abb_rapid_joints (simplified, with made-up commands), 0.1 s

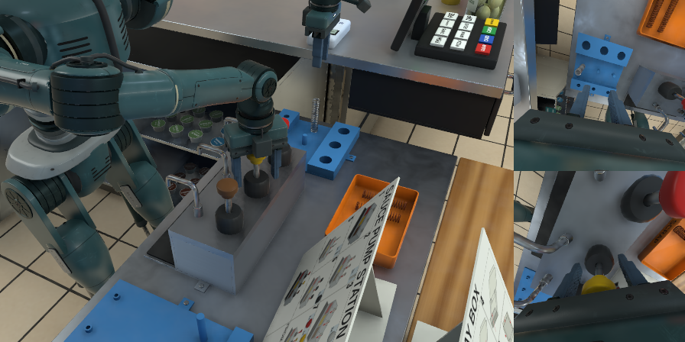R joints 99 9 -110 86 -80 73 118, 455 10 962, 0 -1 -100, 70 72 -1, 66. L joints 113 65 -110 100 100 -90 -145, 450 355 1062, -1 -1 -100, 4 -100 1, 34. Torso joints 441. Base. Camera 790 -630 1567, -36 69 -63, 89 45 -1
T_ROB_R: MoveAbsJ [98.9,8.8,-109.9,86.0,-79.9,73.0,118.3], v10, fine, tool0;
T_ROB_R: g_MoveTo 66.5;
T_ROB_L: MoveAbsJ [113.5,65.0,-110.3,99.7,100.2,-89.6,-144.9], v10, fine, tool0;
T_ROB_L: g_MoveTo 34.3;
Set_torso [440.9];
Set_base [0.0,0.0,0.0];

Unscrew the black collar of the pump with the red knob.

T_ROB_R: MoveAbsJ [101.9,9.3,-107.9,86.6,-77.4,75.7,121.2], v150, fine, tool0;
Set_base [-0.1,0.0,0.0];
